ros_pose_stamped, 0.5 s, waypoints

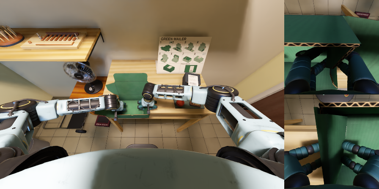R 411 -36 877, 0 0 -100, -1 100 0, 30, tips 19 -20 109, 19 26 111, -19 27 111, -19 -20 109. L 408 161 884, 30 0 -95, -2 100 0, 0, tips 21 3 130, 19 -13 130, -19 -7 128, -19 9 129. Base. Head 0 58. Camera 121 2 1523, 53 0 -85, 0 -100 0
right_pose: {position: {x: 0.4107, y: -0.0360, z: 0.8775}, orientation: {x: -0.007, y: 1.000, z: 0.001, w: 0.000}}
right_gripper: {position: 0.0300}
right_thumb: {thumb_x: 0.0185, thumb_y: -0.0199, thumb_z: 0.1089}
right_index: {index_x: 0.0186, index_y: 0.0263, index_z: 0.1106}
right_middle: {middle_x: -0.0186, middle_y: 0.0269, middle_z: 0.1114}
right_ring: {ring_x: -0.0186, ring_y: -0.0198, ring_z: 0.1089}
left_pose: {position: {x: 0.4078, y: 0.1609, z: 0.8837}, orientation: {x: -0.008, y: 0.988, z: -0.001, w: 0.153}}
left_gripper: {position: 0.0000}
left_thumb: {thumb_x: 0.0207, thumb_y: 0.0025, thumb_z: 0.1301}
left_index: {index_x: 0.0186, index_y: -0.0127, index_z: 0.1301}
left_middle: {middle_x: -0.0186, middle_y: -0.0066, middle_z: 0.1284}
left_ring: {ring_x: -0.0186, ring_y: 0.0086, ring_z: 0.1293}
base: {forward: 0.0000, left: 0.0000, turn_left: 0.000}
head: {pan: 0.001, tilt: 1.011}

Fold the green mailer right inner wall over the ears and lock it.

right_pose: {position: {x: 0.4106, y: -0.0428, z: 0.8686}, orientation: {x: -0.008, y: 1.000, z: 0.000, w: 0.001}}
right_gripper: {position: 0.0223}
right_thumb: {thumb_x: 0.0185, thumb_y: -0.0136, thumb_z: 0.1090}
right_index: {index_x: 0.0186, index_y: 0.0260, index_z: 0.1103}
right_middle: {middle_x: -0.0186, middle_y: 0.0263, middle_z: 0.1116}
right_ring: {ring_x: -0.0186, ring_y: -0.0122, ring_z: 0.1089}
left_pose: {position: {x: 0.4080, y: 0.1610, z: 0.8793}, orientation: {x: -0.008, y: 0.988, z: 0.000, w: 0.157}}
left_thumb: {thumb_x: 0.0217, thumb_y: -0.0018, thumb_z: 0.1288}
left_index: {index_x: 0.0186, index_y: 0.0012, index_z: 0.1240}
left_middle: {middle_x: -0.0186, middle_y: 0.0020, middle_z: 0.1244}
left_ring: {ring_x: -0.0186, ring_y: -0.0021, ring_z: 0.1244}
base: {forward: 0.0000, left: -0.0001, turn_left: 0.000}
